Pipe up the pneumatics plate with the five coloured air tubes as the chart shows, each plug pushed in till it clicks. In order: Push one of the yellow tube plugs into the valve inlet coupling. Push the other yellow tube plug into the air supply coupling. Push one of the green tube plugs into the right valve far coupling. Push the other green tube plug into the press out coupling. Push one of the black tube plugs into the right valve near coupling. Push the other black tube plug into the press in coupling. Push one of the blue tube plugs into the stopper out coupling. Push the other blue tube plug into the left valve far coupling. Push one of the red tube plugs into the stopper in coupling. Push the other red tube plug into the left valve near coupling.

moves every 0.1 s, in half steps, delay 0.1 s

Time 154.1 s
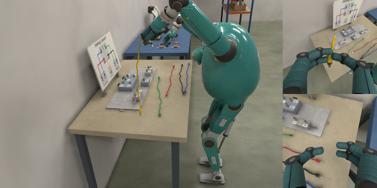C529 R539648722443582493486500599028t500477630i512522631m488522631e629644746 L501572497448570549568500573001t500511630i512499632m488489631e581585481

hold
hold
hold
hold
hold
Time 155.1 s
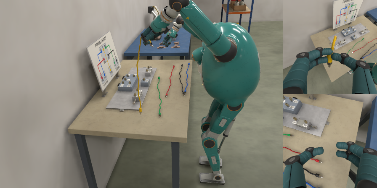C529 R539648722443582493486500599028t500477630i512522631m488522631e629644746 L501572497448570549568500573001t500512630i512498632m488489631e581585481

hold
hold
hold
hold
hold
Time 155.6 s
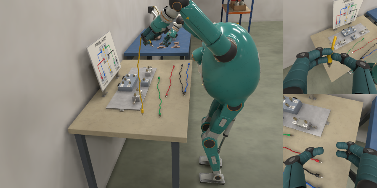C529 R539648722443582493486500599028t500477630i512522631m488522631e629644746 L501572497448570549568500573001t500512630i512499632m488489631e581585481

hold
hold
hold
hold
hold
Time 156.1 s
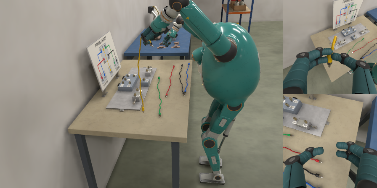C529 R539648722443582493486500599028t500477630i512522631m488522631e629644746 L501572497448570549568500573001t500512630i512498632m488489631e581585481

hold
hold
hold
hold
hold
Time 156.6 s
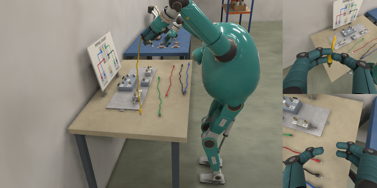C529 R539648722443582493486500599028t500477630i512522631m488522631e629644746 L501572497448570549568500573001t500512630i512498632m488489631e581585481

hold
hold
hold
hold
hold
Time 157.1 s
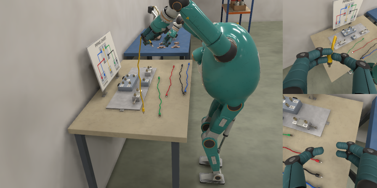C529 R539648722443582493486500599028t500477630i512522631m488522631e629644746 L501572497448570549568500573001t500512630i512498632m488489631e581585481

hold
hold
hold
hold
hold
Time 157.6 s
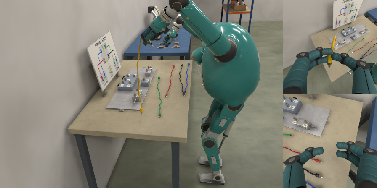C529 R539648722443582493486500599028t500477630i512522631m488522631e629644746 L501572497448570549568500573001t500512630i512498632m488489631e581585481

hold
hold
hold
hold
hold
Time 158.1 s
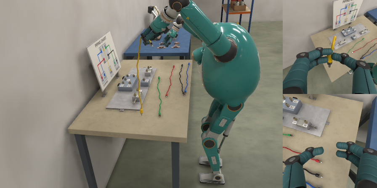C529 R539648722443582493486500599028t500477630i512522631m488522631e629644746 L501572497448570549568500573001t500512630i512498632m488489631e581585481

hold
hold
hold
hold
hold
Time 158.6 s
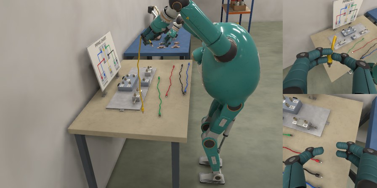C529 R539648722443582493486500599028t500477630i512522631m488522631e629644746 L501572497448570549568500573001t500512630i512499632m488489631e581585481

hold
hold
hold
hold
hold
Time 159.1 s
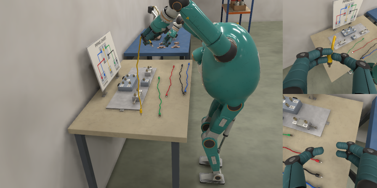C529 R539648722443582493486500599028t500477630i512522631m488522631e629644746 L501572497448570549568500573001t500512630i512498632m488489631e581585481

hold
hold
hold
hold
hold
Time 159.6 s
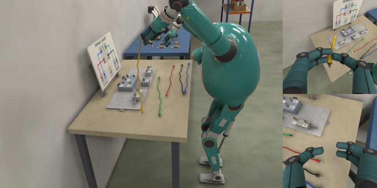C529 R539648722443582493486500599028t500477630i512522631m488522631e629644746 L501572497448570549568500573001t500512630i512498632m488489631e581585481

hold
hold
hold
hold
hold
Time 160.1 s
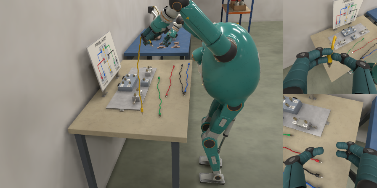C529 R539648722443582493486500599028t500477630i512522631m488522631e629644746 L501572497448570549568500573001t500512630i512498632m488489631e581585481

hold
hold
hold
hold
hold
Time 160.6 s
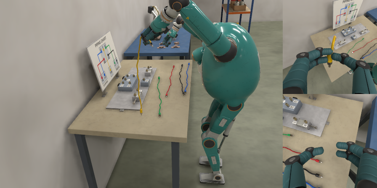C529 R539648722443582493486500599028t500477630i512522631m488522631e629644746 L501572497448570549568500573001t500512630i512498632m488489631e581585481

hold
hold
hold
hold
hold
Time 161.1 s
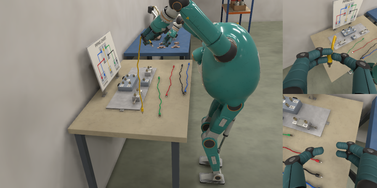C529 R539648722443582493486500599028t500477630i512522631m488522631e629644746 L501572497448570549568500573001t500512630i512498632m488489631e581585481

hold
hold
hold
hold
hold
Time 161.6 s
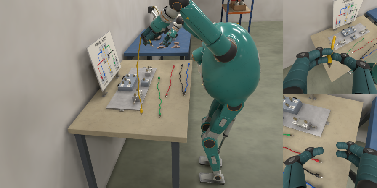C529 R539648722443582493486500599028t500477630i512522631m488522631e629644746 L501572497448570549568500573001t500512630i512498632m488489631e581585481

hold
hold
hold
hold
hold
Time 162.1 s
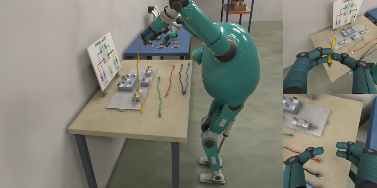C529 R539648722443582493486500599028t500477630i512522631m488522631e629644746 L501572497448570549568500573001t500512630i512498632m488489631e581585481

hold
hold
hold
hold
L501514504
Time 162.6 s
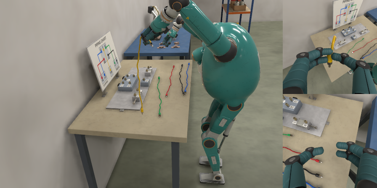C529 R539648722443582493486500599028t500477630i512522631m488522631e629644746 L501572497448570549568500573001t500512630i512498632m488489631e581585481

L502532508
L503546512
L504556520
L507568529
L508578535
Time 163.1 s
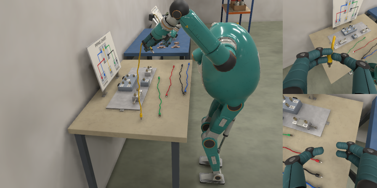C529 R539648722443582493486500599028t500477630i512522631m488522631e629644746 L501581500448570549568500573001t500512630i512498632m488489631e581597478

L510578545502502502500
L512572555503504503500
L515552566505508503500e514552497
L517528576507510505500e508534500
L519508586508512506500
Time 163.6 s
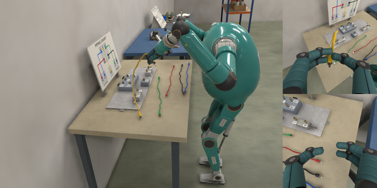C529 R539648722443582493486500599028t500477630i512522631m488522631e629644746 L504600514448568552570500571001t500512630i512498632m488489631e583617476

L517496595510514508500
L511498596512514510500
L505500595513512511500
L494512594512508510500
L485524587512504510500
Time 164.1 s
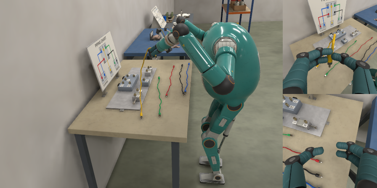C529 R539648722443582493486500599028t500477630i512522631m488522631e629644746 L508601540449558563578500563001t500512630i512498632m488489631e581622478

L474536584511502512500
L463546580511500512500
L456552578513496511500
L454556578513494511500
L454558578510494510500
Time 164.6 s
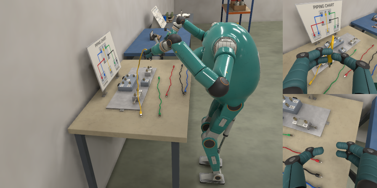C529 R539648722443582493486499599028t500477630i512522631m488522631e629644746 L498613566443544569578502563001t500512630i512498632m488489631e575627481

L452558578510494510500
L452556576511494512500
L452556576511494512500
L452556576511494512500
L452558578511494512500
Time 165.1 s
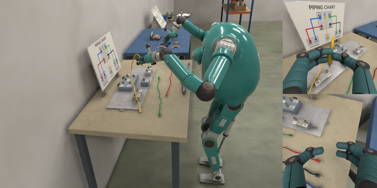C529 R539648722443582493486499599028t500477630i512522631m488522631e629644746 L486627585437533570575503566001t500512630i512498632m488489631e564637489

L452558580510494510500
L452556578510494510500
L452556578511494512500
L454558578510494510500
L454556578510494510500
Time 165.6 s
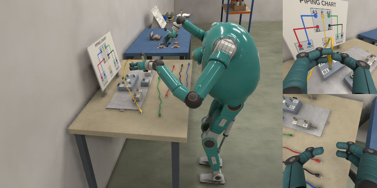C529 R539648722443582493486499599028t500477630i512522631m488522631e629644746 L473643607431519569571503570001t500512630i512498632m488489631e556660513

L452552578508496510500
L453548574508496508500
L457540563508496506500
L464532551505498505500
L470520540503498503500
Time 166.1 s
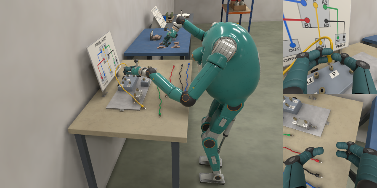C529 R539648722443582493486499599028t500477630i512522631m488522631e629644746 L460656628427508568568503573001t500512630i512498632m488489631e554672538

L477512526
L485506514
hold
hold
hold
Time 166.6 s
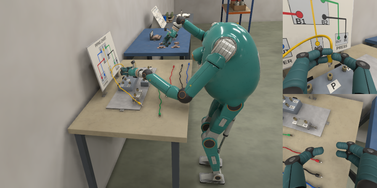C529 R539648722443582493486500599028t500477630i512522631m488522631e629644746 L455659634426505567567503574001t500512630i512498632m488489631e551671545

hold
hold
hold
hold
hold
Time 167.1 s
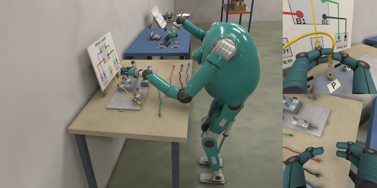C529 R539648722443582493486500599028t500477630i512522631m488522631e629644746 L455659634426506567567503574002t500512631i512497632m488489631e551671545

hold
L500506500
L502514500
L504522499
L504522501
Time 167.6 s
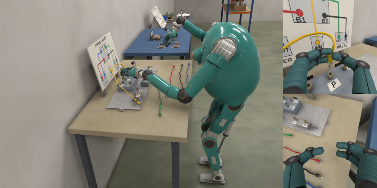C529 R539648722443582493486500599028t500477630i512522631m488522631e629644746 L455661634426506567567503574002t500512631i512497632m488489631e552672545

L504518501
L502512500
hold
hold
hold
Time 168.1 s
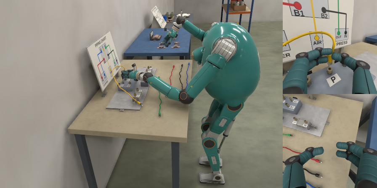C529 R539648722443582493486500599028t500477630i512522631m488522631e629644746 L455665634426506567567503574002t500512631i512497632m488489631e553673545

hold
hold
hold
Le495498495
Le489492488
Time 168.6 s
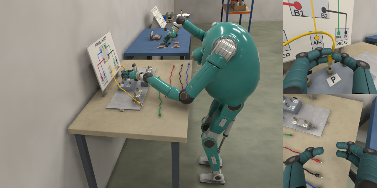C529 R539648722443582493486500599028t500477630i512522631m488522631e629644746 L455665634426506567567503574002t500512631i512498632m488489631e553673545

Le486486483
Le484482483
Le486484483
Le486484483
Le487484487
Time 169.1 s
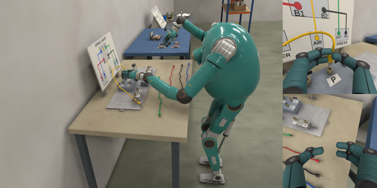C529 R539648722443582493486500599028t500477630i512522631m488522631e629644746 L456665634426506567567503574002t500512631i512498632m488489631e550670541

L500498500500500502500
hold
hold
hold
L500502500
L500504502
